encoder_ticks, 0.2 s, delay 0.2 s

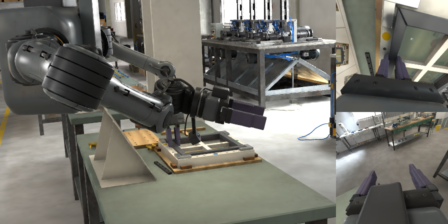R joints 92 59 -122 136 40 -73 68, 537 -200 330, 97 0 -26, 0 -100 0, 94. L joints 92 110 -119 105 -61 2 17, 226 574 61, 8 -16 -98, 92 39 1, 21. Torso joints 524. Base. Camera 508 -1308 575, -15 97 -20, 99 14 -6
3090,2719,664,3599,2498,1219,2819,94,3096,3297,699,3247,1353,2073,2239,21,524,0,0,2048

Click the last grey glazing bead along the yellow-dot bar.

3083,2724,678,3601,2483,1218,2825,94,3114,3294,694,3242,1336,2070,2239,36,523,0,0,2048
